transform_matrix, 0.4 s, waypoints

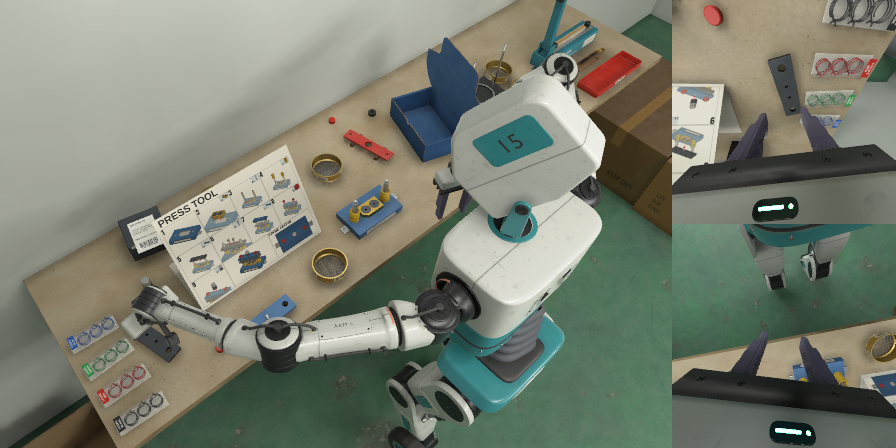R 284 -121 979, 0 0 -100, 37 93 0, 59. L 570 672 911, 41 7 -91, -16 99 0, 62. Base. Camera -179 702 2172, 43 -38 -82, -65 -76 0
right matrix: -0.931 0.366 -0.001 0.284 0.366 0.931 0.000 -0.121 0.001 -0.001 -1.000 0.979; gripper: 0.059
left matrix: -0.896 -0.162 0.414 0.570 -0.146 0.987 0.070 0.672 -0.420 0.003 -0.908 0.911; gripper: 0.062
base: 0.000 0.000 0.000

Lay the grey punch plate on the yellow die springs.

right matrix: -0.930 0.368 0.006 0.283 0.368 0.930 -0.003 -0.122 -0.006 0.000 -1.000 0.979
left matrix: -0.849 -0.273 0.453 0.583 -0.242 0.962 0.126 0.689 -0.470 -0.003 -0.882 0.857; gripper: 0.059
